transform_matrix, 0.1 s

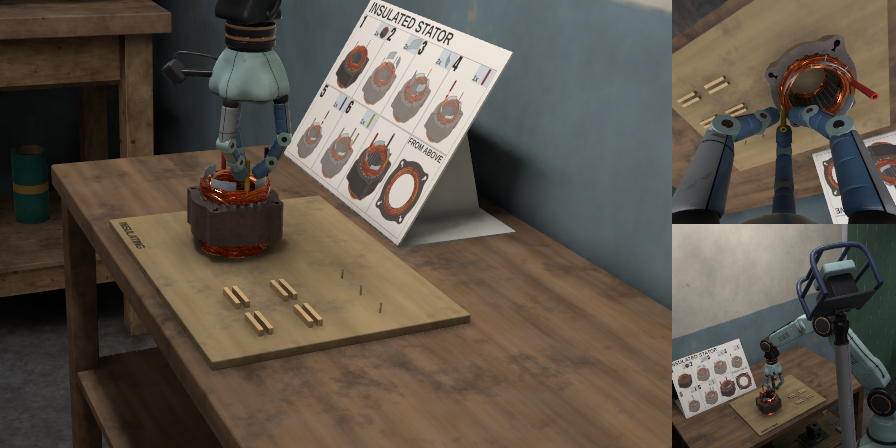R 456 297 936, 0 0 -100, 67 74 0, 12, tips 0 -14 146, 12 7 147, -12 7 147. Base. Camera 269 -906 1349, 23 90 -37, 97 -22 5
matrix: -0.743 0.669 -0.002 0.456 0.669 0.743 -0.003 0.297 -0.001 -0.004 -1.000 0.936; gripper: 0.012; thumb: 0.000 -0.014 0.146; index: 0.012 0.007 0.147; middle: -0.012 0.007 0.147
base: 0.000 0.000 0.000

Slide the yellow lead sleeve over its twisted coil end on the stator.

matrix: -0.743 0.669 -0.002 0.456 0.669 0.743 -0.003 0.297 -0.001 -0.003 -1.000 0.944; gripper: 0.013
